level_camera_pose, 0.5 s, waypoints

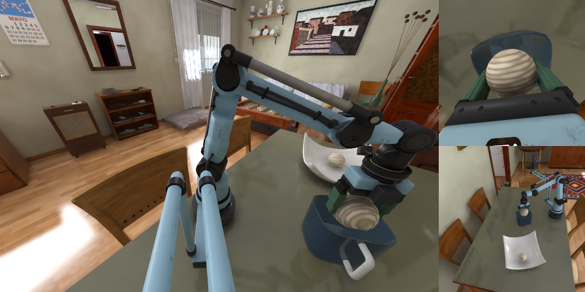R 344 336 238, 0 100 -1, 98 0 -19, 88. Camera 1235, 0 52 86, 100 0 0
R586584309500600499598500481088

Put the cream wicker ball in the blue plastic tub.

R585607310500600500598500480078
